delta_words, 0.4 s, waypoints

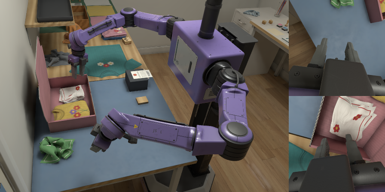R -306 787 1083, -9 99 -10, -62 -14 -77, 39. L -119 709 562, -36 87 33, 30 -22 93, 42. Base. Camera 896, 5 64 76, 100 -7 0

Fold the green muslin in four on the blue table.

R right 17 up 48 near 23 tipnear 6 cw 27 tipleft 7 L left 2 down 1 away 4 ccw 1 B500500500
